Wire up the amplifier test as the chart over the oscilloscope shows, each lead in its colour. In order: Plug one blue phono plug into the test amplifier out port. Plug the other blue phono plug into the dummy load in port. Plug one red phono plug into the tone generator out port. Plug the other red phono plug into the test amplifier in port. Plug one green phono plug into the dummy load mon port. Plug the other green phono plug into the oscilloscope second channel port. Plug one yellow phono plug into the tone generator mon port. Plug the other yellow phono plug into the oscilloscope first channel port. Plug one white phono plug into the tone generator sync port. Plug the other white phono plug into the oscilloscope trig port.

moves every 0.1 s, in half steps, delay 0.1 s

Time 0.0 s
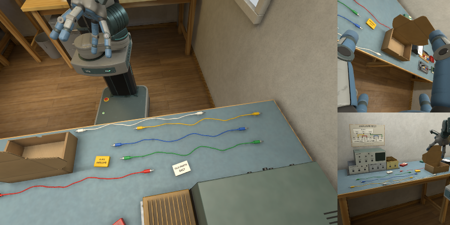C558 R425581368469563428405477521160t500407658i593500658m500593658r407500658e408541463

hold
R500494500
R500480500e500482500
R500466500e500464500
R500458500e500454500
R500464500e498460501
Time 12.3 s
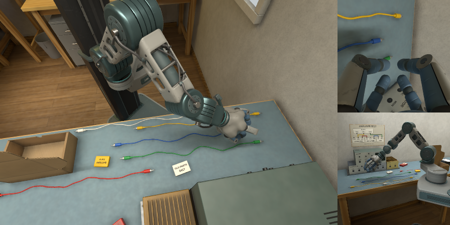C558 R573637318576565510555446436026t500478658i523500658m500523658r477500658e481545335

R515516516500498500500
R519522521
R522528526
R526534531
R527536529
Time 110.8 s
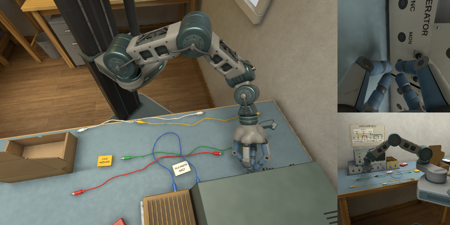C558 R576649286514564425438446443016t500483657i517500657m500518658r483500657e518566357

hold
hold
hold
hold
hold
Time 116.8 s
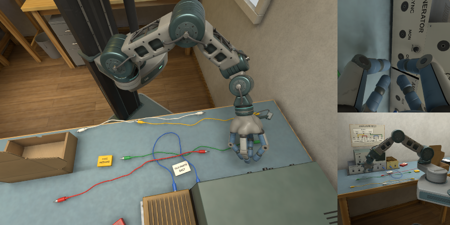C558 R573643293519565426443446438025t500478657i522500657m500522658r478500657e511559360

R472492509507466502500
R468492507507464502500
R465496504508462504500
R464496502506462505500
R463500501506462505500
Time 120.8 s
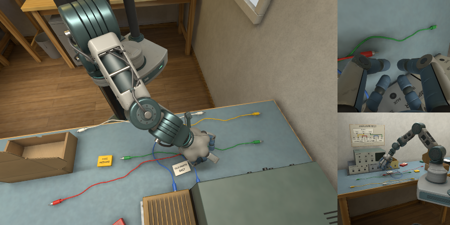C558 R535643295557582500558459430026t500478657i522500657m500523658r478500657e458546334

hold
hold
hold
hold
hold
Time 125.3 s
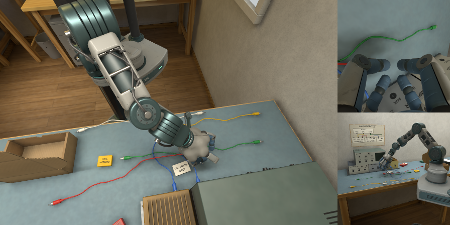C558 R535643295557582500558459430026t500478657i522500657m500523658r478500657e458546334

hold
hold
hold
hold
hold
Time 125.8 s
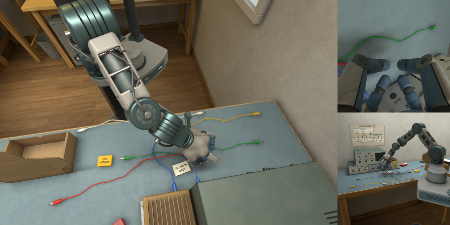C558 R535643295557582500558459430026t500478657i522500657m500523658r478500657e458546334

hold
hold
hold
hold
hold
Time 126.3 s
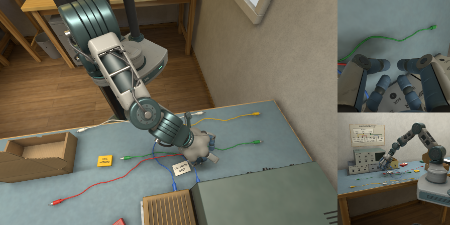C558 R535643295557582500558459430026t500478657i522500657m500523658r478500657e458546334

hold
hold
hold
hold
hold
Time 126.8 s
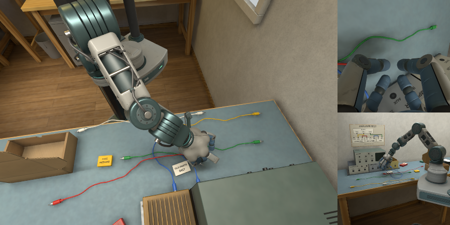C558 R535643295557582500558459430026t500478657i522500657m500523658r478500657e458546334

hold
hold
hold
hold
hold
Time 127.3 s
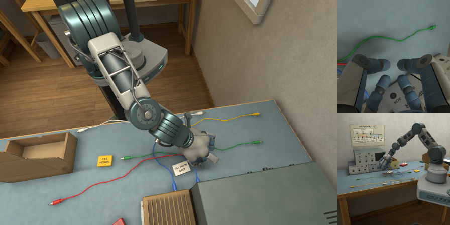C558 R535643295557582500558459430026t500478657i522500657m500523658r478500657e458546334

hold
hold
hold
hold
hold
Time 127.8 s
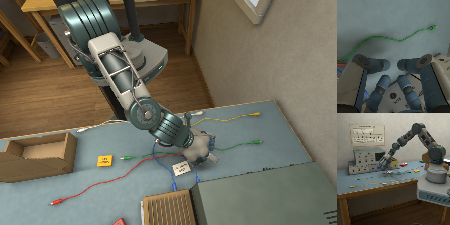C558 R535643295557582500558459430026t500478657i522500657m500523658r478500657e458546334

R496500498
R491498494500504500500
R487498493500510500500
R486498491500514500500
R484500489500520500500
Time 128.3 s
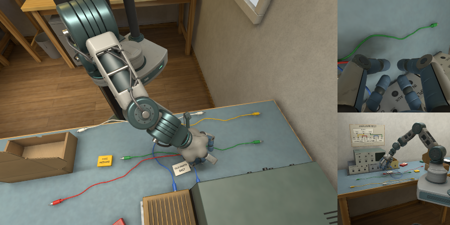C558 R534643294557582498556459428026t500478657i522500657m500523658r478500657e457546334

R482500489500524500500
R479498489500526500500
R479498489500526500500
R482498489500524500500e489492518
R484498489500522500500e489494518
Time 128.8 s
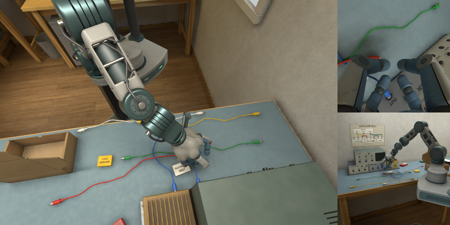C558 R529643291556582487540459418026t500478657i522500657m500523658r478500657e455543338

R486498491500518500500
R488500491500514500500
R490500493500510500500
R491500494500506500500
hold
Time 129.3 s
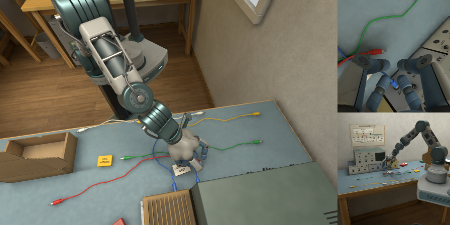C558 R525642288554582478527459413026t500478657i522500657m500523658r478500657e453542341

R499500498
hold
hold
R504504502500502503500
R508510504501502504500
R510514507502502506500
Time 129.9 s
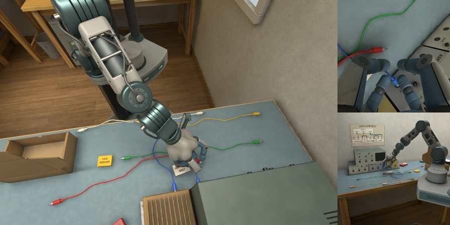C558 R525643288553582477525460412026t500478657i522500657m500523658r478500657e453541341

R512514506503504508500
R515516506506506511500
R517520509505506514500
R516524508507506515500
R514526509507506515500
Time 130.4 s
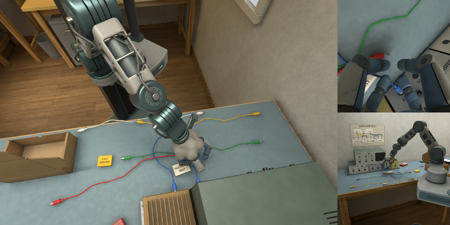C558 R528647290545587479525465410026t500478657i522500657m500523658r478500657e459542340

R512526506507506515500
R509524506507506512500
R507526502503504508500
R506530501501502504500
R504528502501500502500
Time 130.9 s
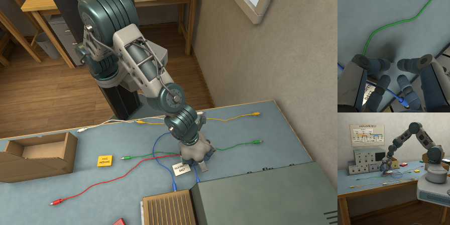C558 R530654291534592482524473407026t500478657i522500657m500523658r478500657e468545338

R501522502
R498516501
R500510500
R500506500r499500501
Rt500503501i497500501m500497500r502500501
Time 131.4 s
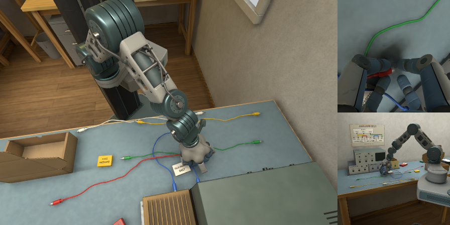C558 R531659292533593482525474407025t500478657i522500657m500523658r478500657e470548336

Rt500507497i489500495m500488494r510500495
Rt500515492i476500487m500475487r523500488
Rt500518490i473500484m500472484r528500484
Rt500514493i484500491m500484491r523500488
Ri488500493m500488493r520500489
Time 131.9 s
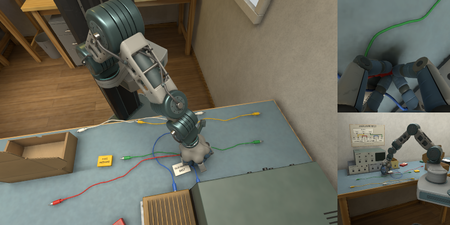C558 R531659292533593483525474407007t500482655i509500652m500509652r483500655e471548336

Rt500511495i490500494m500490494r519500490
Rt500510495i492500495m500492495r517500491
Rt500507498i496500499m500497499r511500495
Rt500503500i502500502m500502502r505500498
Rt500503499i503500501m500503501r505500498
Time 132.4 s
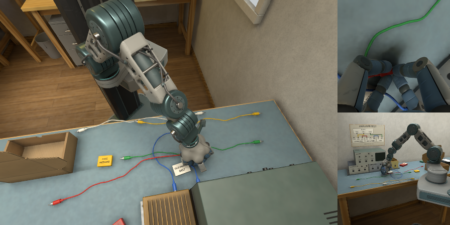C558 R531659292533593482525474407009t500482656i511500653m500510653r482500656e470548336

Ri501500501m500501501
Rt500505498i498500499m500498499r508500497
R503502500500498500500i497500499m500497499r509500496
R507498500500496500500t500506498i496500498m500496498r510500496
R517498499500492500500t500507497i495500498m500495498r512500495
R528498501500486500500t500508496i494500497m500494497r513500494
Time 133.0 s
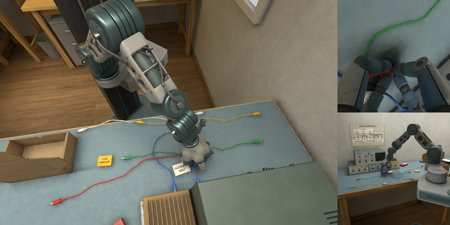C558 R531659292533593483526474407011t500481657i512500654m500511654r481500657e471548336

R536498505499480498500t500506497i497500499m500497499r510500496
R543498507498476494500t500504498i501500500m500500501r507500497
R553498510497470487500t500505498i499500500m500499500r508500497
R563500513495464481500t500504499i499500500m500499500r507500497
R567500515496462475500i499500500
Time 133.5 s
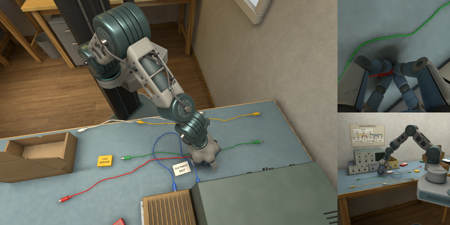C558 R542658293540591489542471414010t500482657i512500655m500511655r481500657e474551334

R567498515497460472500m500499499e505542471
R567498512498464471500
R568500511498472471500
R567500512501482472500t500506498i498500499m500498499r509500496
R561500511502492476500t500506497i496500498m500497498r510500495
